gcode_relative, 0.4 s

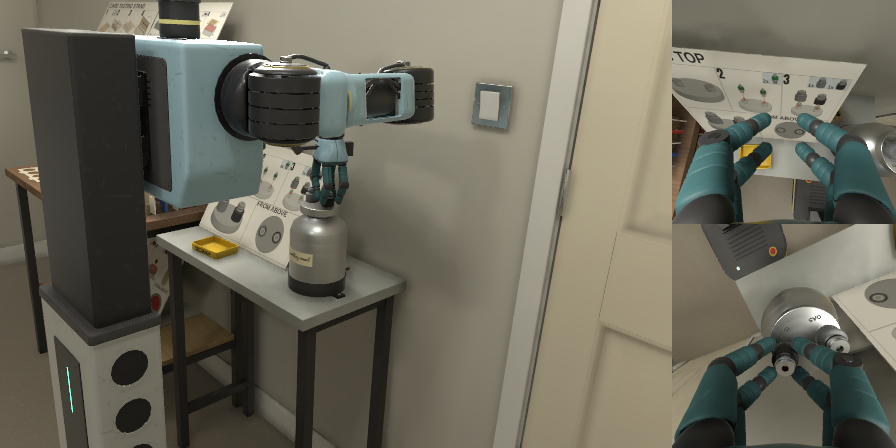R 446 75 229, 0 0 -100, 36 93 0, 15, tips 19 -16 131, 19 15 131, -19 15 131, -19 -16 131. L 455 345 316, 53 5 -85, 9 -100 0, 26, tips 19 21 131, 19 -21 131, -19 -21 131, -19 21 131. Base. Camera -413 -844 588, 66 68 -32, 73 -68 4

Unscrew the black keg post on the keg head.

T1 G91 G1 X0.4 Y0.6 Z0.9 A-0.3 B-0.4 C-47.6 S15.0
T2 G91 G1 X0.0 Y0.0 Z0.0 A0.0 B0.0 C0.0 S26.0
